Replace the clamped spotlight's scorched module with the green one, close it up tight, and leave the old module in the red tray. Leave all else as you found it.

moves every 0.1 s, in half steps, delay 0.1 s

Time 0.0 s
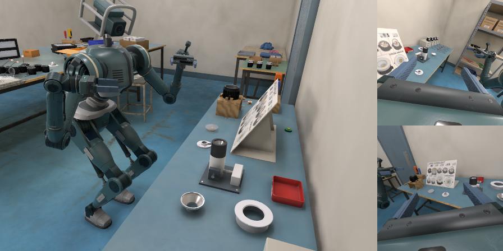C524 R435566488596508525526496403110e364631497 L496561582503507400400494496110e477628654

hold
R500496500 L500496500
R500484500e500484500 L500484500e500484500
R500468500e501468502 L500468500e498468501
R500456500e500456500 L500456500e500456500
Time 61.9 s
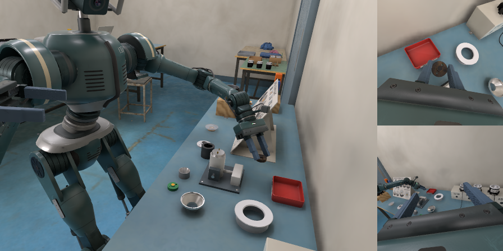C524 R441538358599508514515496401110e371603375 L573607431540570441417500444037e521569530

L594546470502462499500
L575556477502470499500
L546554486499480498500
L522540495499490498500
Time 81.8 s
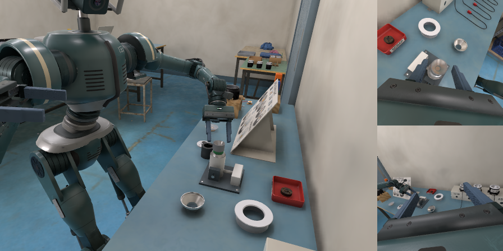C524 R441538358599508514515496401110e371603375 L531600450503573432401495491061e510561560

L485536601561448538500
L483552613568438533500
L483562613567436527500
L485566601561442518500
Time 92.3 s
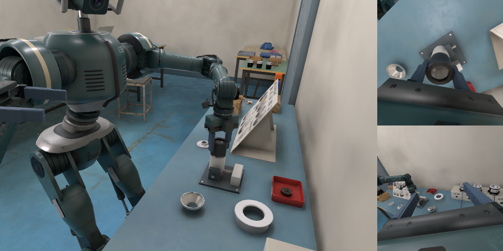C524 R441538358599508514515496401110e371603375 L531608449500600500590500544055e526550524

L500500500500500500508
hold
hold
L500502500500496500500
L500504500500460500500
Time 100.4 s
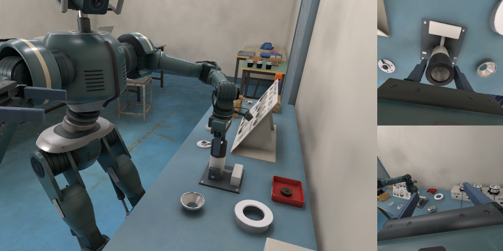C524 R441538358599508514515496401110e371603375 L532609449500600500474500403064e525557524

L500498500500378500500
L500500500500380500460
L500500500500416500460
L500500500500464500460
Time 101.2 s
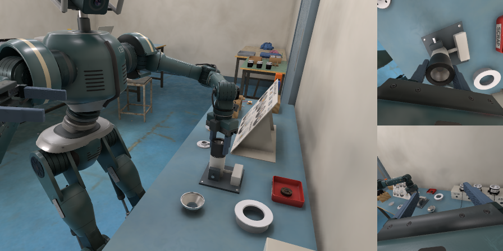C524 R441538358599508514515496401110e371603375 L532609449500600500553500415055e525560524

L500500500500614500500
L500500500500624500500
L500500500500626500500
L500500500500624500500
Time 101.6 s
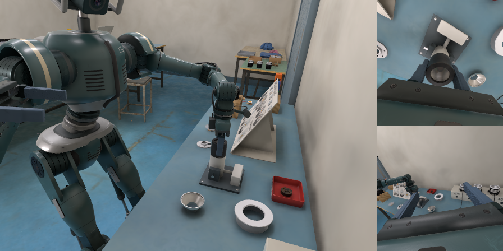C524 R441538358599508514515496401110e371603375 L532609449500600500482500402055e525559524

L500500500498624501500
L500500500498624501500
L500502500498622501500
L500502500498624501500
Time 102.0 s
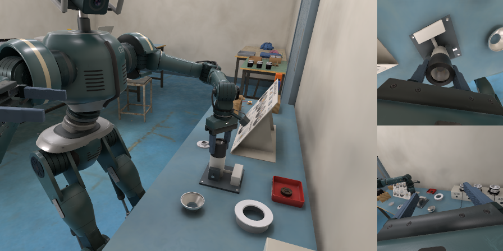C524 R441538358599508514515496401110e371603375 L532609449500600500412501453055e525557524

L500502500498624501500e502488504
L501502502498624501500
L501502502498626501500
L501502502498624501500
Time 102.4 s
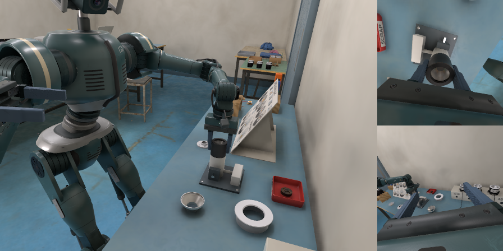C524 R441538358599508514515496401110e371603375 L531609449501600500408501540055e526555524

L500502500498622501500
L500502500499622503500
L500502500499624503500
L503502501499626503500
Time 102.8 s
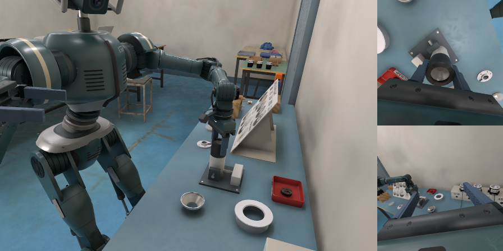C524 R441538358599508514515496401110e371603375 L531609449501600500485500599055e526553524

L503502501499624503500
L502502499499624503500
L502502499501624502500e502488499
L502502499501620502500
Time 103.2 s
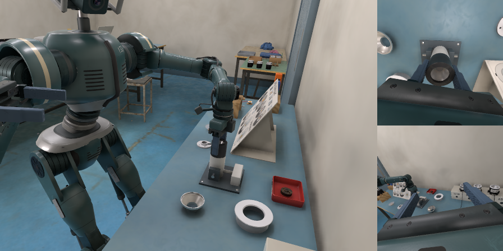C524 R441538358599508514515496401110e371603375 L531610449501600500568500573055e526552524

L502502499501582502500
L502502499501538502500
hold
hold
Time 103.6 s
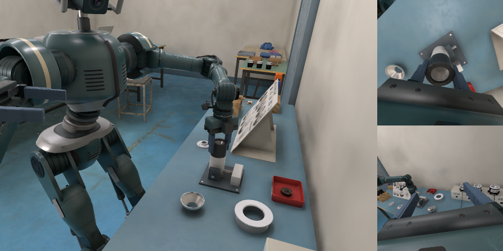C524 R441538358599508514515496401110e371603375 L531610449501600500590500544055e526551524

L500500500500500500500
hold
hold
hold
L500500500500500500510
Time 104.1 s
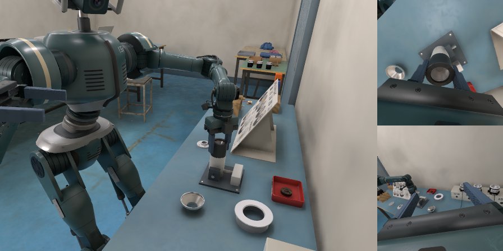C524 R441538358599508514515496401110e371603375 L531610449501600500590500543055e526551524

L500500500500500500508
hold
hold
hold
L500500500501470502500
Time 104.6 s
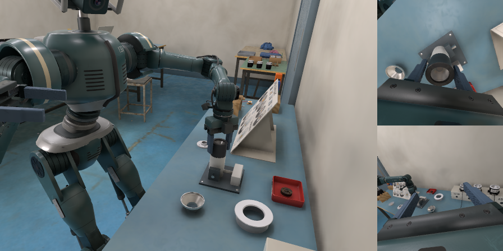C524 R441538358599508514515496401110e371603375 L531610449501600500590500543063e526551524

L502500499501426502500
L502500499500396500500
L500500500500388500500
L500500500500386500500
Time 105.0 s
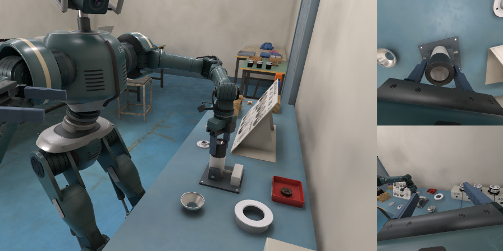C524 R441538358599508514515496401110e371603375 L532610449500600500554500584063e526552524

L500502500500386500500
L500500500500386500500
L500500500500386500500
L500500500500386500500
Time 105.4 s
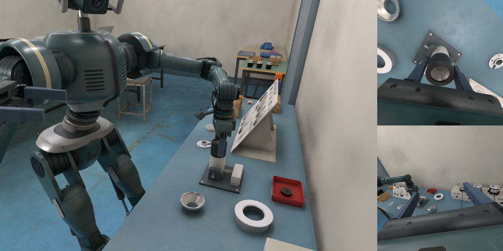C524 R441538358599508514515496401110e371603375 L532610449500600500475500597063e526554524

L500500500500386500500
L500500500501384502500e500500500
L498500501501386502500
L500500500502386499500
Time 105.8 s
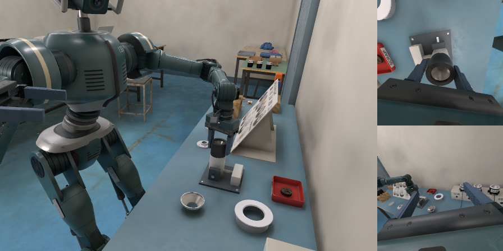C524 R441538358599508514515496401110e371603375 L532610449500600500417500557063e526555524

L500500500502386499500
L500500500500386500500
L500500500500384500500
L500500500500384500500
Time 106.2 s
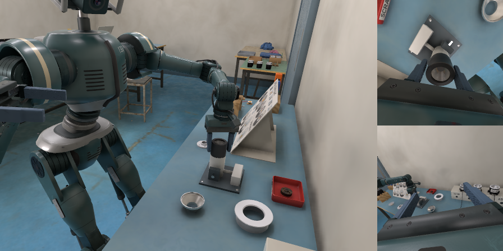C524 R441538358599508514515496401110e371603375 L532610449500600500402500478063e526556524

L500500500500386500500
L500500500500386500500
L500500500502384499500
L499500498503388501500
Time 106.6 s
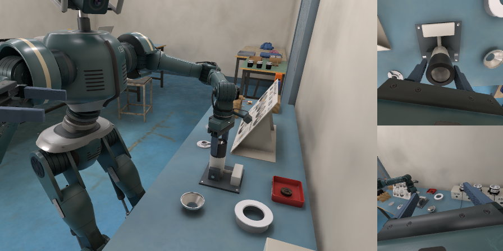C524 R441538358599508514515496401110e371603375 L532610449500600500451500413063e525558524

L500500500501386502500
L500500500500388500500
L500500500500386500460e499504498
L500500500500414500460
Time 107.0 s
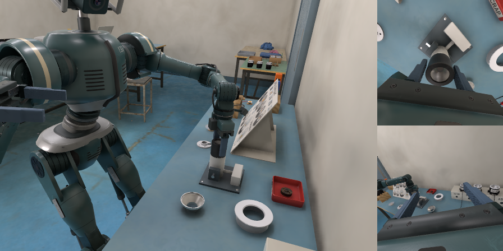C524 R441538358599508514515496401110e371603375 L532609449500600500530500405063e524561524

L500500500500460500460
L500500500500490500460
L500500500500500500490
L500500500500528500490
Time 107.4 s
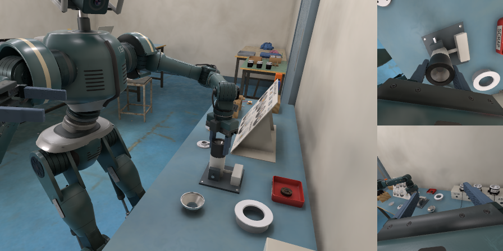C524 R441538358599508514515496401110e371603375 L532609449500600500564500423056e524561524

L500500500500574500490
L500500500500604500500
L500502500500614500500
L500502500500614500500
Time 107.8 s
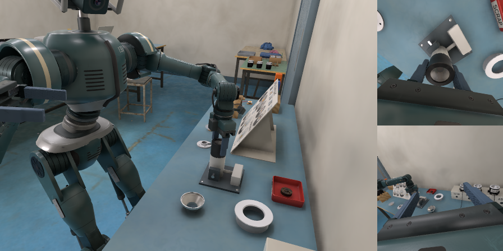C524 R441538358599508514515496401110e371603375 L532610449500600500515500401056e525559524

L500502500497616499500
L500502500498616501500
L500502500498614501500
L500502500498614501500
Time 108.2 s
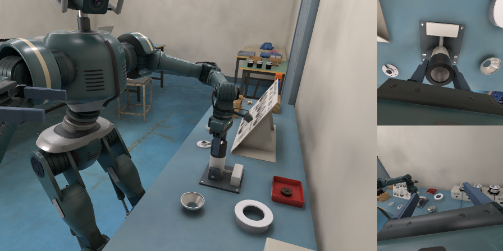C524 R441538358599508514515496401110e371603375 L532610449500600501445501416056e525558524

L500502500498614501500
L500502500498614501500
L500502500498614501500
L500502500498616501500
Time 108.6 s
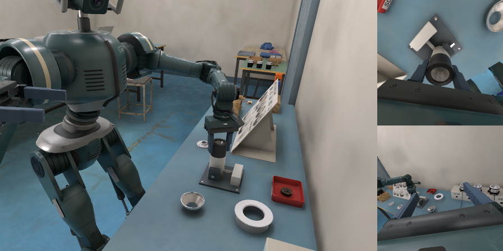C524 R441538358599508514515496401110e371603375 L532610449501600501400501494056e526556524

L500502500498614501500
L501502502499614503500e502488504
L501502502499614503500
L501502502499614503500
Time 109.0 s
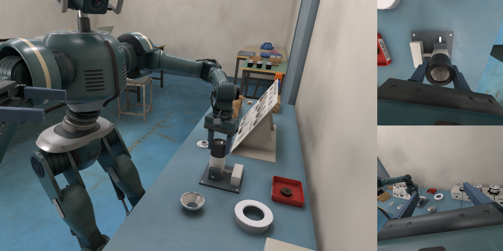C524 R441538358599508514515496401110e371603375 L531610449501600500421501562056e526555524

L501502502499616503500
L501502502499616503500
L503502501501614502500
L503502501501604502500
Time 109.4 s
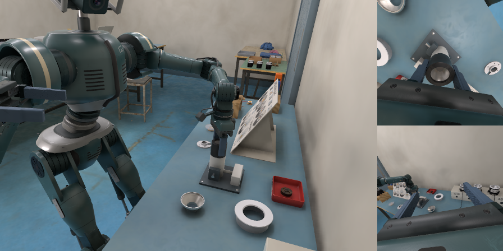C524 R441538358599508514515496401110e371603375 L531610449501600500492500600056e526553524

L502502499501586502500
L502502499501570502500
L502502499500554500500
L498502501498540501500
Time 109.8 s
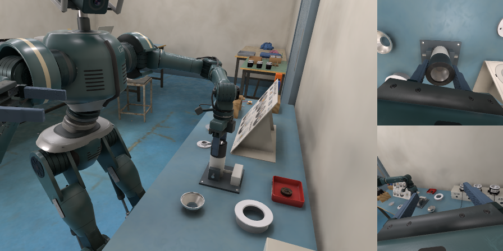C524 R441538358599508514515496401110e371603375 L532610449500600500556500583055e526552524

L497500503498534501500
L499500503500524500500
hold
L502500499
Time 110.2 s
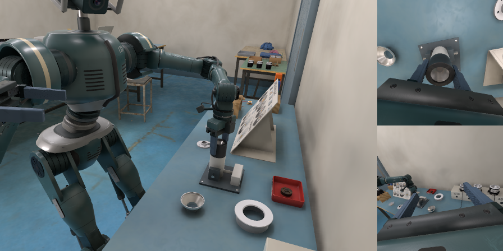C524 R441538358599508514515496401110e371603375 L531610449500600500568500573056e526552524

hold
L502500499498506501529
hold
hold
hold
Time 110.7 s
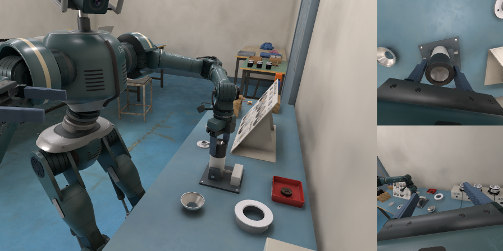C524 R441538358599508514515496401110e371603375 L532610449500600500570500572071e526552524

hold
hold
hold
L500492500
L500476500
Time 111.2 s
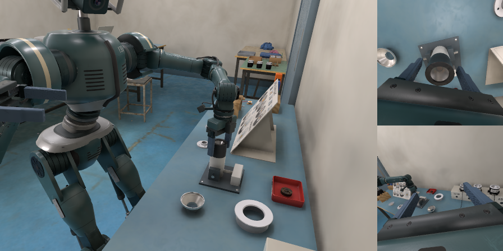C524 R441538358599508514515496401110e371603375 L532610449500600500570500571085e526552524

L500460500500498500500
L501450502498494501500
L502452510491476500500
L506464523481450502500e491486557
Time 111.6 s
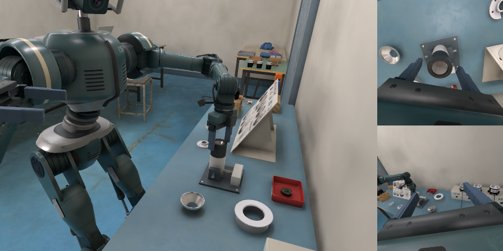C524 R441538358599508514515496401110e371603375 L532603449500600499569501572085e526549525

L509474535473426508500e482492581
L511476539469412514500
L510478542467406524500
L511478543466406531500
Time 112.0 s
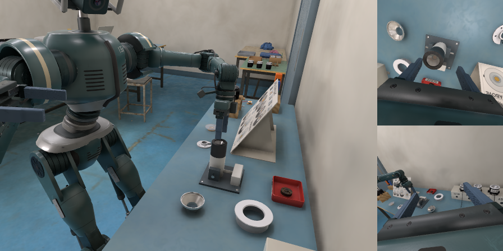C524 R441538358599508514515496401110e371603375 L534595457499598478519521596085e521548545

L510478546467406539500
L510478546470410545500
L510478546471414553500
L509478544474418558500
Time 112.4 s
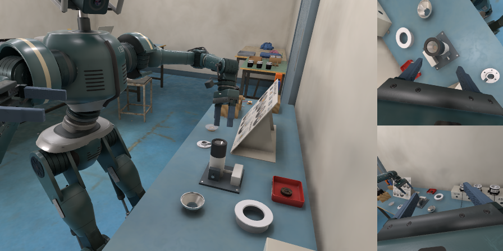C524 R441538358599508514515496401110e371603375 L536591466494588454448537577085e510547564

L509480540477428556500
L509482533482442552500
L507486530484454547500
L505488526488462541500
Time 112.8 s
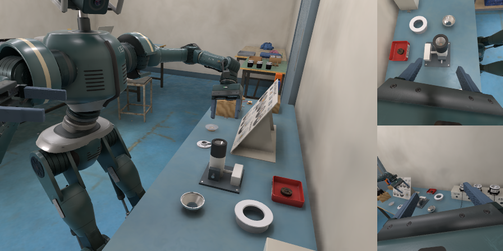C524 R441538358599508514515496401110e371603375 L537587473488578438411519541085e504546571

L503492516492476530500
L501496506498490514500
hold
hold
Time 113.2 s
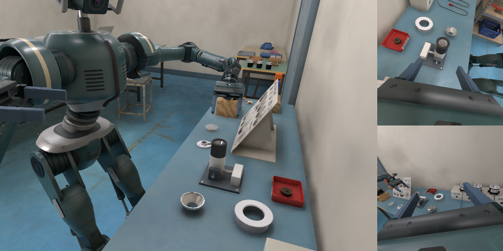C524 R441538358599508514515496401110e371603375 L538585477484571431402500522085e500544574

hold
hold
hold
hold
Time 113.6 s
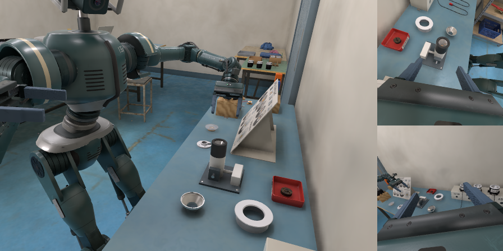C524 R441538358599508514515496401110e371603375 L538585477484571431402500522085e500544574

hold
hold
hold
hold
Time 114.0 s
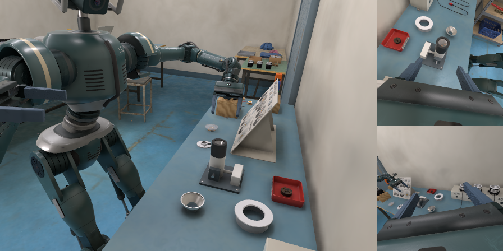C524 R441538358599508514515496401110e371603375 L538585477484571431402500522085e500544574

done
